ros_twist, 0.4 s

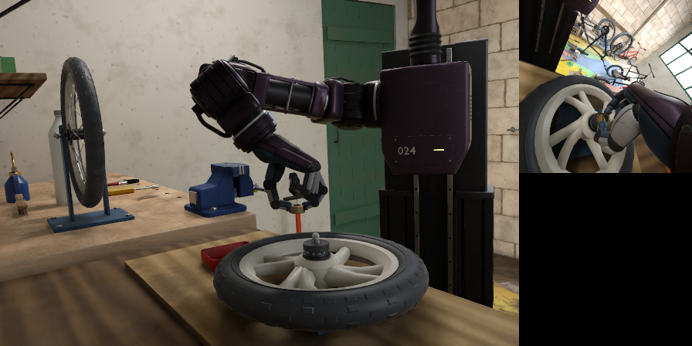R 499 -119 144, -1 0 -100, -49 87 0, 6, tips 15 26 90, 15 51 91, 5 38 53, -8 35 47, -18 34 43. Base. Camera 1036 119 278, -87 -48 -12, -48 88 -6

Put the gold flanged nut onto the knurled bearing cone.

twist: {linear: {x: 0.004, y: 0.058, z: -0.040}, angular: {x: 0.00, y: -0.01, z: 0.25}}
gripper: {position: 0.000}
thumb: {thumb_x: 0.000, thumb_y: 0.000, thumb_z: 0.000}
index: {index_x: 0.000, index_y: 0.000, index_z: 0.000}
middle: {middle_x: 0.000, middle_y: 0.000, middle_z: 0.000}
ring: {ring_x: 0.000, ring_y: 0.000, ring_z: 0.000}
little: {little_x: 0.000, little_y: 0.000, little_z: 0.000}
cmd_vel: {linear: {x: 0.000, y: 0.000}, angular: {z: 0.000}}
